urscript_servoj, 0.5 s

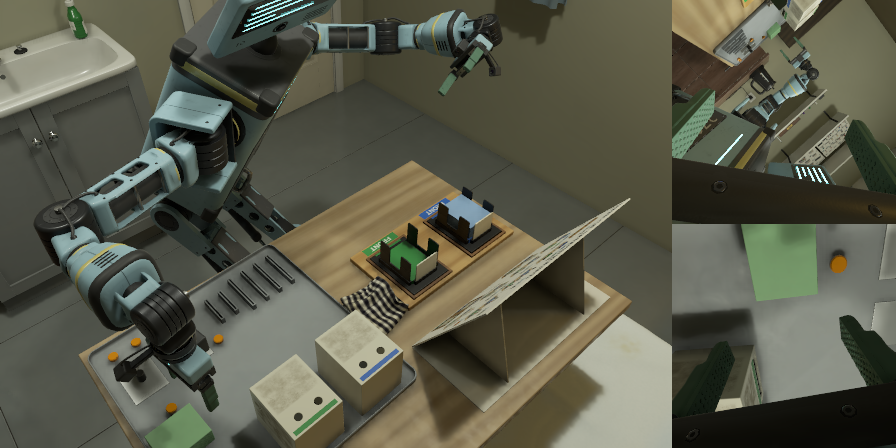R joints 114 115 -78 92 -87 96 93, 228 -711 141, 0 1 -100, -90 43 0, 89. L joints 99 42 -49 68 -36 94 -130, 557 202 254, -29 -94 -20, 49 -33 81, 110. Torso joints 366. Base. Camera 637 -1148 1029, -21 69 -69, 96 26 -4
servoj([1.9921, 2.0091, -1.3686, 1.6002, -1.5161, 1.6796, 1.6166]) # right
rq_move(48) # right
servoj([1.7235, 0.7257, -0.8628, 1.1821, -0.6330, 1.6403, -2.2606]) # left
rq_move(0) # left
set_torso([0.366])
set_base([0.000, 0.000, 0.0000])

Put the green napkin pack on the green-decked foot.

servoj([1.9931, 2.0128, -1.4909, 1.4385, -1.5273, 1.5645, 1.5453]) # right
servoj([1.7228, 0.7249, -0.8632, 1.1804, -0.6332, 1.6411, -2.2621]) # left
set_base([0.000, 0.000, 0.0001])
